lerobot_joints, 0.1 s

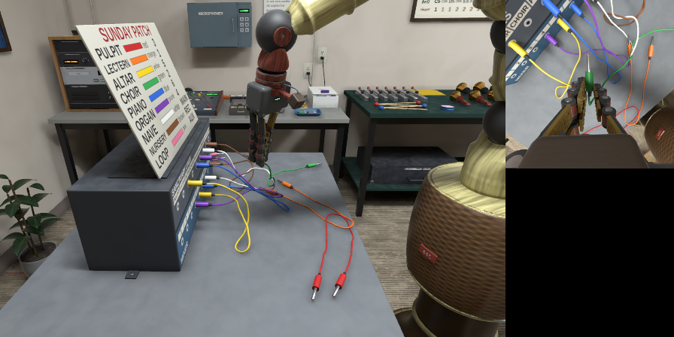R joints 8 16 22 80 -10 58 60, 663 -129 195, 7 -15 -99, -89 -45 1, 12. Torso joints 183. Base. Camera 894 553 494, -27 -87 -42, -95 30 -1
{"j1.pos": 8.1, "j2.pos": 15.5, "j3.pos": 21.7, "j4.pos": 79.9, "j5.pos": -9.6, "j6.pos": 58.0, "j7.pos": 59.6, "grip.pos": 9, "t1.pos": 183.4, "forward.pos": 0.0, "left.pos": 0.0, "turn_left.pos": 0.0}

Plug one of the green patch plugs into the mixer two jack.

{"j1.pos": 6.3, "j2.pos": 20.0, "j3.pos": 20.5, "j4.pos": 75.4, "j5.pos": -7.0, "j6.pos": 56.5, "j7.pos": 41.8, "grip.pos": 0, "t1.pos": 183.3, "forward.pos": 0.1, "left.pos": -0.1, "turn_left.pos": 0.0}
